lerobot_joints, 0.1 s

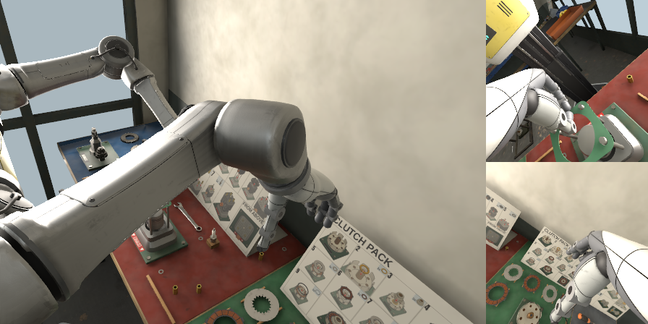R joints 47 126 -29 119 113 -61 24, 474 -512 1373, 0 0 -100, 100 0 0, 104, tips 9 -10 133, 25 112 135, 7 113 135, -11 113 131. L joints 96 32 -110 93 -42 73 48, 422 18 1022, -3 -6 -100, 99 -12 -3, 0, tips 18 -42 123, 20 -60 124, 7 -49 67, -11 -47 60. Torso joints 823. Base. Camera 155 -748 1757, 53 62 -58, 80 -59 11
{"right_j1.pos": 47.3, "right_j2.pos": 125.9, "right_j3.pos": -28.9, "right_j4.pos": 118.5, "right_j5.pos": 112.9, "right_j6.pos": -60.5, "right_j7.pos": 24.2, "right_grip.pos": 100, "right_thumb_x.pos": 8.8, "right_thumb_y.pos": -10.0, "right_thumb_z.pos": 133.1, "right_index_x.pos": 24.9, "right_index_y.pos": 112.3, "right_index_z.pos": 134.9, "right_middle_x.pos": 6.5, "right_middle_y.pos": 112.7, "right_middle_z.pos": 135.3, "right_ring_x.pos": -11.4, "right_ring_y.pos": 113.1, "right_ring_z.pos": 131.3, "left_j1.pos": 95.7, "left_j2.pos": 32.3, "left_j3.pos": -110.1, "left_j4.pos": 93.1, "left_j5.pos": -42.3, "left_j6.pos": 72.9, "left_j7.pos": 48.1, "left_grip.pos": 0, "left_thumb_x.pos": 18.2, "left_thumb_y.pos": -42.1, "left_thumb_z.pos": 123.3, "left_index_x.pos": 19.5, "left_index_y.pos": -59.7, "left_index_z.pos": 124.5, "left_middle_x.pos": 7.1, "left_middle_y.pos": -48.6, "left_middle_z.pos": 67.3, "left_ring_x.pos": -11.0, "left_ring_y.pos": -46.6, "left_ring_z.pos": 60.1, "t1.pos": 823.3, "forward.pos": 0.0, "left.pos": 0.0, "turn_left.pos": 0.0}

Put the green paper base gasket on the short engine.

{"right_j1.pos": 47.2, "right_j2.pos": 125.9, "right_j3.pos": -28.8, "right_j4.pos": 118.5, "right_j5.pos": 112.8, "right_j6.pos": -60.5, "right_j7.pos": 24.3, "right_grip.pos": 100, "right_thumb_x.pos": 8.8, "right_thumb_y.pos": -9.9, "right_thumb_z.pos": 133.1, "right_index_x.pos": 24.9, "right_index_y.pos": 112.2, "right_index_z.pos": 134.9, "right_middle_x.pos": 6.5, "right_middle_y.pos": 112.7, "right_middle_z.pos": 135.4, "right_ring_x.pos": -11.4, "right_ring_y.pos": 113.0, "right_ring_z.pos": 131.4, "left_j1.pos": 94.2, "left_j2.pos": 31.3, "left_j3.pos": -110.7, "left_j4.pos": 92.0, "left_j5.pos": -43.2, "left_j6.pos": 72.0, "left_j7.pos": 47.6, "left_grip.pos": 0, "left_thumb_x.pos": 19.2, "left_thumb_y.pos": -50.0, "left_thumb_z.pos": 120.2, "left_index_x.pos": 21.0, "left_index_y.pos": -52.7, "left_index_z.pos": 120.8, "left_middle_x.pos": 7.1, "left_middle_y.pos": -48.6, "left_middle_z.pos": 67.2, "left_ring_x.pos": -11.0, "left_ring_y.pos": -45.8, "left_ring_z.pos": 60.7, "t1.pos": 823.3, "forward.pos": 0.0, "left.pos": 0.0, "turn_left.pos": 0.0}
